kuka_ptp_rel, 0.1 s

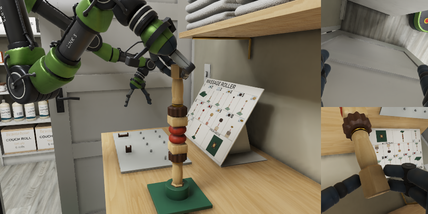R joints 55 5 127 14 -88 -126, 444 -517 333, 65 27 -71, -14 96 24, 30, tips 0 -25 130, 12 20 130, -12 24 131. L joints 2 48 28 -1 -116 -2, 636 241 108, 0 0 -100, -100 0 0, 126, tips 0 75 145, 12 -74 147, -12 -74 147. Torso joints 816. Base. Camera 141 -995 378, 45 87 -22, 89 -46 -1

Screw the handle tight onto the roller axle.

R: PTP_REL {A1 -0.24, A2 -0.26, A3 0.37, A4 -1.04, A5 0.13, A6 1.11}
R: GRIP(27.9)
R: SET_index({index_x 0.0, index_y -1.3, index_z 0.0})
